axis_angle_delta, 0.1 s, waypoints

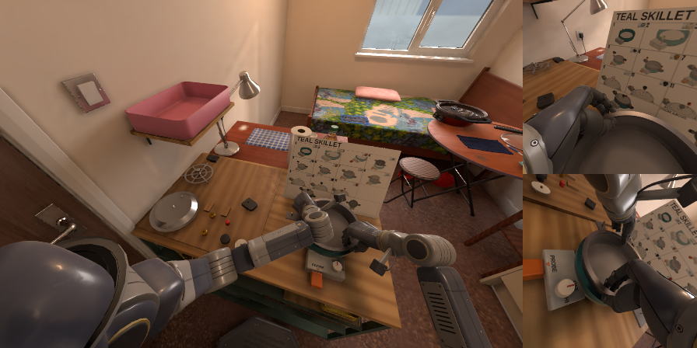R 450 -189 83, 4 -1 -100, 70 72 2, 2, tips 15 37 124, 24 54 125, 6 54 125, -10 43 56, -22 42 51. L 585 -44 87, 51 -31 -80, -64 -76 -11, 1, tips 15 -42 124, 23 -62 125, 6 -53 125, -10 -43 56, -22 -41 51. Base. Camera 112 23 676, 69 21 -69, 30 -96 0

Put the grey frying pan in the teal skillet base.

right position: 0.0 -0.1 -0.5; rotation: -0.66 0.75 0.10 0.3; gripper: 0.0; thumb: 0.1 2.3 -0.9; index: -0.3 -1.2 -0.5; middle: -0.1 -0.9 -0.5; ring: 0.0 -0.1 0.0; little: 0.1 -0.1 0.1
left position: 0.0 0.0 -0.5; rotation: 0.94 0.28 -0.18 0.1; gripper: 0.1; thumb: 0.1 -1.9 -0.8; index: -0.1 0.9 -0.3; middle: 0.0 1.1 -0.5; ring: 0.0 0.0 0.0; little: 0.1 0.0 0.1
base: 0.0 0.1 0.0
